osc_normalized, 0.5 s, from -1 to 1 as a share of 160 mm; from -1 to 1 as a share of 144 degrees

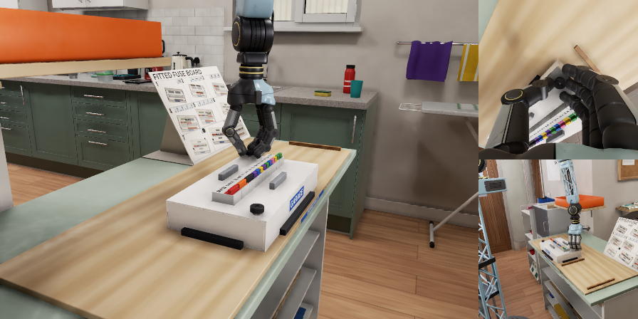R 490 -401 95, 0 0 -100, -98 -21 0, 18, tips 0 -19 175, 30 15 177, 0 23 178, -30 14 176. Camera 584 564 352, -7 -96 -29, -100 7 2

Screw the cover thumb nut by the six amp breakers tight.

[-0.018, -0.006, -0.001, 0.003, 0.001, -0.399, 0.95, 0.000, -0.028, 0.010, 0.000, 0.010, 0.002, 0.000, 0.015, 0.006, 0.000, 0.009, 0.003]
